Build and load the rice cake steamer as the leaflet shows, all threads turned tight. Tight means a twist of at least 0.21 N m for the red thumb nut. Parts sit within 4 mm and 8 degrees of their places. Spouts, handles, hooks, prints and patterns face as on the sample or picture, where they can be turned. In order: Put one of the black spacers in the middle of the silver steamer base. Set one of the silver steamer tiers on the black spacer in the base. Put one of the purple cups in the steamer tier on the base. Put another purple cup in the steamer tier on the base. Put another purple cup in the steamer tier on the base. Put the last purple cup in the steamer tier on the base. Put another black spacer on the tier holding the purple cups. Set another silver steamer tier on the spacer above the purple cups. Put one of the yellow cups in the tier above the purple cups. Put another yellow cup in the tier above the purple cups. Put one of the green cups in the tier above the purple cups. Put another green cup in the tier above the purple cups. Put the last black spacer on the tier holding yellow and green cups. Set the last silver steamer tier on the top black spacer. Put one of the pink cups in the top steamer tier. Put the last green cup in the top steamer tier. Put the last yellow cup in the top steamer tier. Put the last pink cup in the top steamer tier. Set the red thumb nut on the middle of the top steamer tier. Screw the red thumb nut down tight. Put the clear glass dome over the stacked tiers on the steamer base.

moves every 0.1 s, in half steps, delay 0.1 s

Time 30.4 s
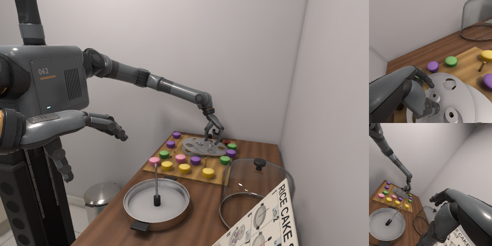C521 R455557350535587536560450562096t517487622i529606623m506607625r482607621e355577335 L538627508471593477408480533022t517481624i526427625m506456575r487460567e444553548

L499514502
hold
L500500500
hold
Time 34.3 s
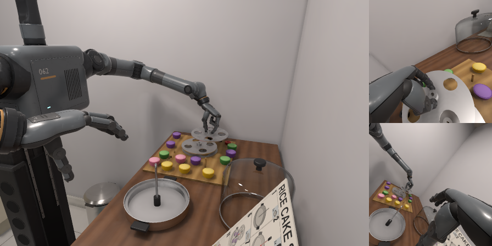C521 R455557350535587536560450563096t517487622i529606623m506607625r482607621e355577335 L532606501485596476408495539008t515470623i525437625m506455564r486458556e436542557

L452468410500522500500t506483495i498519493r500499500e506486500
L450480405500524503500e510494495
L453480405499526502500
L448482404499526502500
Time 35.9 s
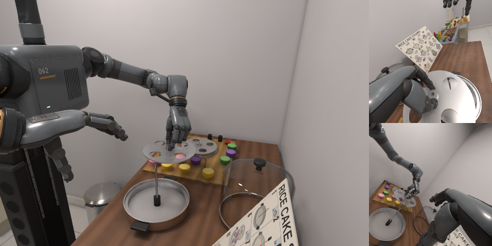C521 R455557350535587536560450563096t517487622i529606623m506607625r482607621e355577335 L487589419473596494460495592008t516470623i525437625m506455564r486457556e460553529

L458486421499520502500
L469502444498514499500
L484518470498508499500
L494518492
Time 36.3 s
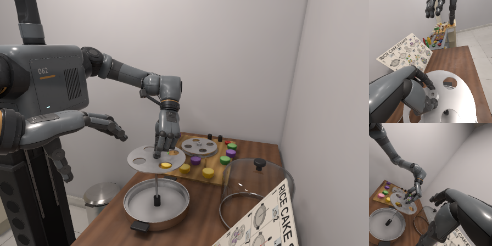C521 R455557350535587536560450562096t517487622i529606623m506607625r482607621e355577335 L480589406472596496470495595008t516470623i525437625m506455564r486457556e464554519

L497510500
L499504502
L500502500
hold
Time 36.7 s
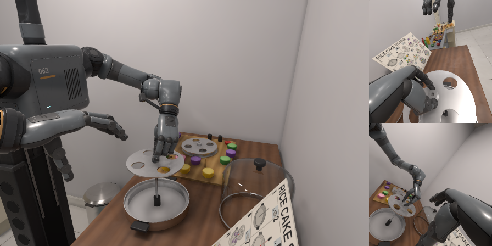C521 R455557350535587536560450562096t517487622i529606623m506607625r482607621e355577335 L480591406472596496471496596008t516470623i525437625m506455564r486457556e463556518

hold
hold
hold
hold
L499500502500502500500
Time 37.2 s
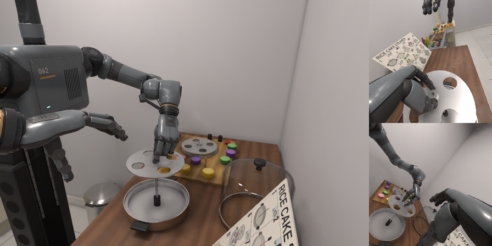C521 R455557350535587536560450562096t517487622i529606623m506607625r482607621e355577335 L480591406472596496471496596008t516470623i525437625m506455564r486457556e463556518

L499504502501506498500
L500508503501506498500
L499508502500504500500
L499510502500504500500
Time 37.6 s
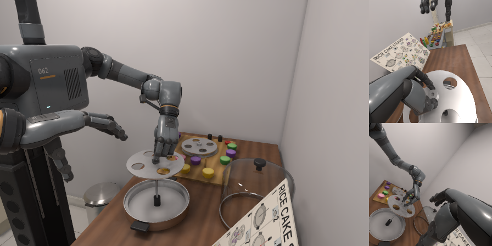C521 R455557350535587536560450562096t517487622i529606623m506607625r482607621e355577335 L480593406473596497474495596008t516470623i525437625m506455564r486457556e463556518

L499510502
L500508500
L500506500
hold
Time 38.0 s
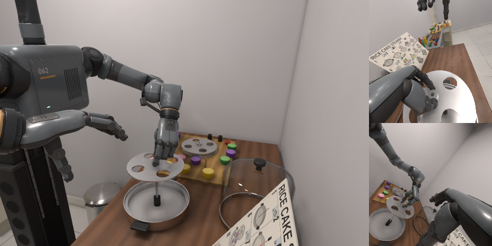C521 R455557350535587536560450562096t517487622i529606623m506607625r482607621e355577335 L480595406473596498476495597008t516470623i525437625m506455564r486457556e463557518

hold
hold
L500508500t502482494
L500526500
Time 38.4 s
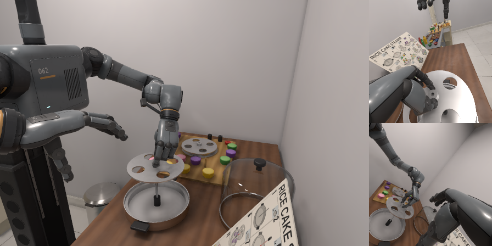C521 R455557350535587536560450562096t517487622i529606623m506607625r482607621e355577335 L480595406473596498475495597008t516470623i525437625m506455564r486457556e463557518

L499546502
L502562501
L502570501
L502574501
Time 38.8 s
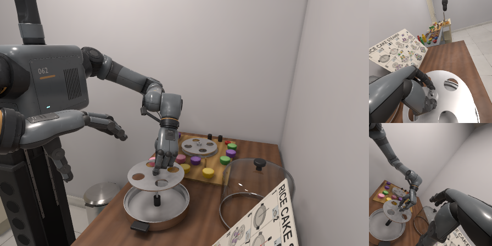C521 R455557350535587536560450562096t517487622i529606623m506607625r482607621e355577335 L479607406472596498476495597007t514470623i525437625m506455564r486457556e460563517

L502570501500498500500
L500564500
L499550502
L499534502
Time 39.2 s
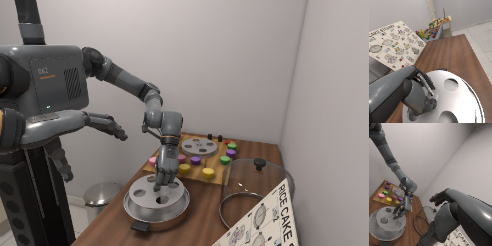C521 R455557350535587536560450562096t517487622i529606623m506607625r482607621e355577335 L479622406472596498475495597007t514470623i525437625m506455564r486457556e457568516

L500518500
hold
L500500500
hold
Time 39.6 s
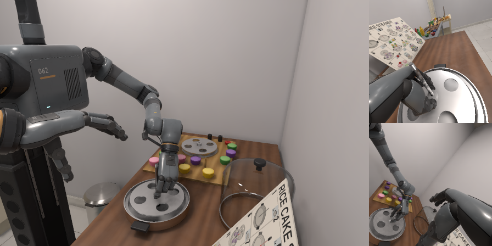C521 R455557350535587536560450562096t517487622i529606623m506607625r482607621e355577335 L479626406473596498475495597007t514470623i525437625m506455564r486457556e457569516

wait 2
L499500502t503491498i499510497
L499502502t500499500i500501500
Lt500501500i500499500
Lt500501500i500499500
Lt500502500i500498500
L502496501t500502500i500498500
